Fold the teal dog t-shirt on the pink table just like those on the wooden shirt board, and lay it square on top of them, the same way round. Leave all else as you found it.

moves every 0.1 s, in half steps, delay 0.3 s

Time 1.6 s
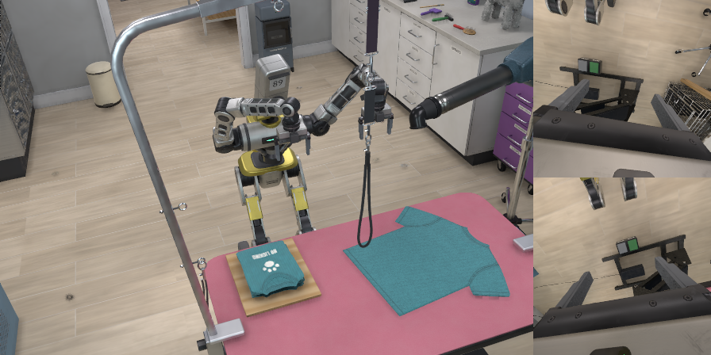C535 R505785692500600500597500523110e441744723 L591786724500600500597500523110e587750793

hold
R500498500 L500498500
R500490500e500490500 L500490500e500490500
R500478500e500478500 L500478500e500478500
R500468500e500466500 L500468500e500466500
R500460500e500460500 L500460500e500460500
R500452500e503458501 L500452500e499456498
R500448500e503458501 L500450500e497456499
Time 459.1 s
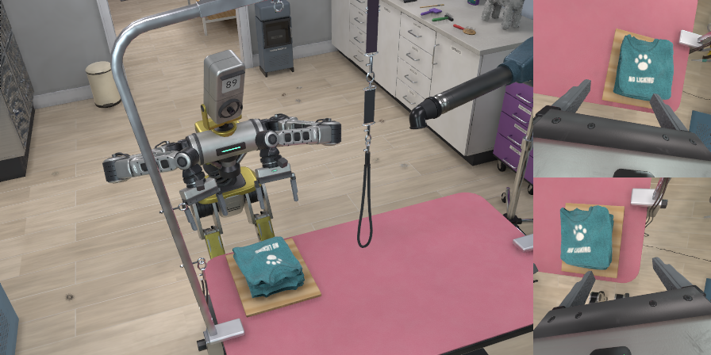C535 R435768578524591466418500442102e357738618 L492770599512588454404499473105e539744666

R513482553497504499500 L551482558497504499500
R514484551499504498500 L549484555497504499500e542504562
R509490533 L531492534e523498540
L510498513
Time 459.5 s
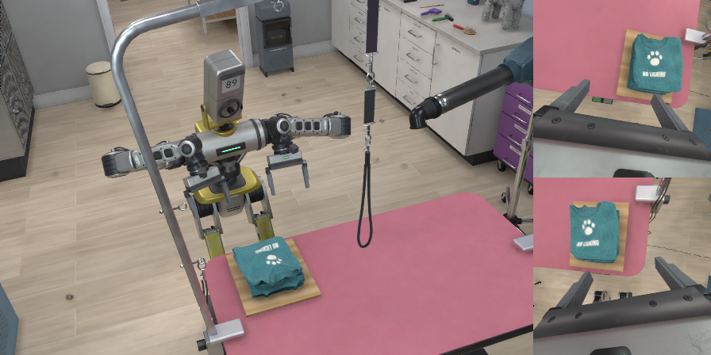C535 R438763588524590464417500444110e356734620 L502766611512587452403500476108e549744677

R499500498
hold
hold
hold
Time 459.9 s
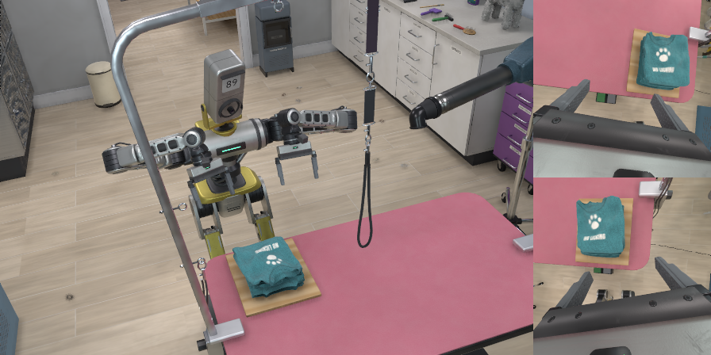C535 R439761595524590463416500446110e357732621 L509764618511586451402500478108e555745685

hold
hold
hold
hold
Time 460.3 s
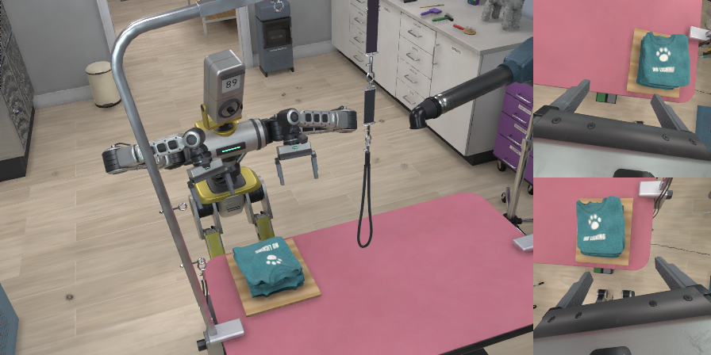C535 R440761595524590463416500446110e357732621 L508764618511586451403500478108e555745685

hold
hold
hold
hold
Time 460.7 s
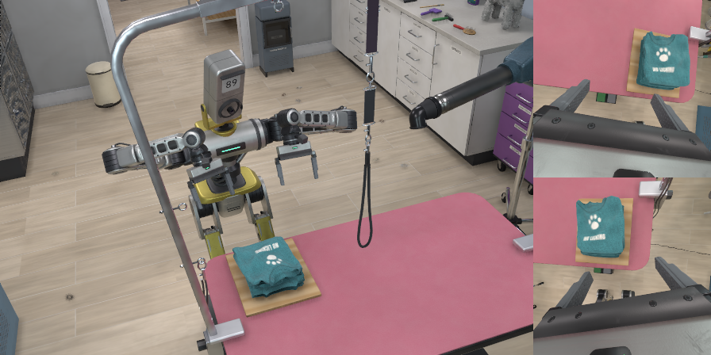C535 R440761595524590463416500446110e357732621 L508764618511586451403500478108e555745685

hold
hold
hold
hold
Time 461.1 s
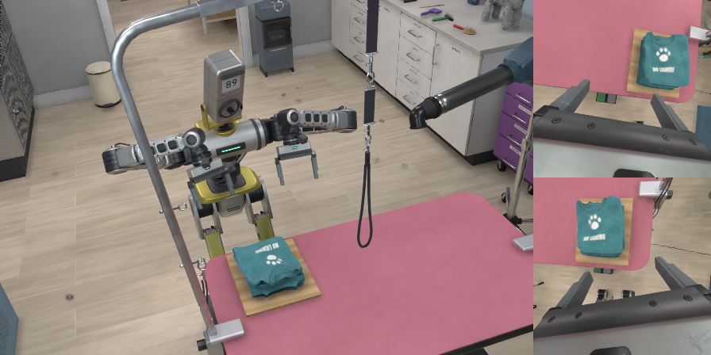C535 R440761595524590463416500446110e357732621 L508764618511586451403500478108e555745685

done
